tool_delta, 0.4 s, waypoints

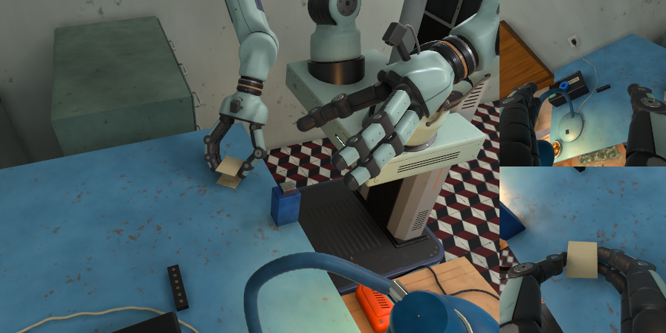R -44 641 726, -24 81 -54, -91 0 40, 43, tips 0 -33 177, 15 33 178, -15 33 178. L 107 340 439, -83 47 -29, -15 32 94, 152, tips 0 92 177, 15 -91 178, -15 -91 178. Camera 676, 0 66 75, 100 0 0

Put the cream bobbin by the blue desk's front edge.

R500500500500500500494t500502500i500498500m500492500 L500500500
